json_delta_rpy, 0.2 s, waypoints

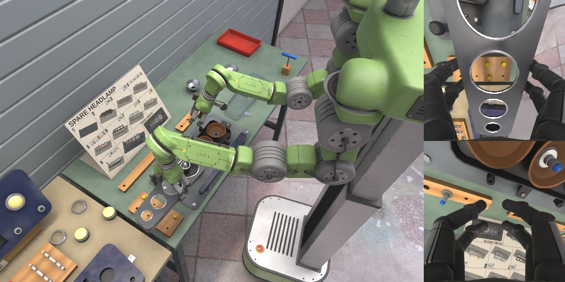R 563 -62 118, 37 7 -93, -20 98 0, 22, tips 18 -19 147, 18 19 147, -18 19 146, -18 -18 146. L 512 298 159, 0 0 -100, -97 26 0, 92, tips 19 54 147, 18 -54 147, -18 -51 147, -18 52 147. Base. Camera 213 749 1094, 20 -58 -79, -94 -33 0

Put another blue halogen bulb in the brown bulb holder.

{"right": {"position": {"x": -28.0, "y": 41.4, "z": -0.7}, "rotation": {"roll": 0.2, "pitch": 0.2, "yaw": 0.2}, "index": {"index_x": 0.0, "index_y": 0.4, "index_z": 0.3}, "middle": {"middle_x": 0.0, "middle_y": 0.1, "middle_z": 0.0}, "ring": {"ring_x": 0.0, "ring_y": -0.3, "ring_z": 0.1}}, "left": {"position": {"x": -0.1, "y": -0.1, "z": 0.1}, "rotation": {"roll": 0.1, "pitch": 0.0, "yaw": 0.0}, "grip": 0.61, "thumb": {"thumb_x": 0.0, "thumb_y": -31.2, "thumb_z": -2.9}, "index": {"index_x": 0.0, "index_y": 46.4, "index_z": -7.8}, "middle": {"middle_x": 0.0, "middle_y": 45.7, "middle_z": -9.0}, "ring": {"ring_x": 0.0, "ring_y": -45.2, "ring_z": -8.3}}, "base": {"forward": -0.1, "left": -0.1, "turn_left": 0.0}}
